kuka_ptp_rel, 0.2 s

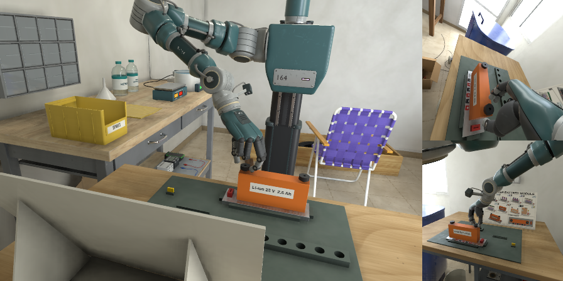R joints 115 50 -136 125 72 -24 23, 431 -71 942, 0 -1 -100, 50 86 -1, 42, tips 15 18 124, 24 75 125, 7 76 125, -10 40 65, -22 39 60. Torso joints 722. Base. Camera 1102 28 1250, -90 -26 -35, -29 96 4

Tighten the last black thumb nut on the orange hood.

PTP_REL {A1 -1.22, A2 0.21, A3 1.22, A4 -3.23, A5 20.40, A6 0.20, A7 -27.44}
GRIP(42.5)
SET_torso({t1 1.4})
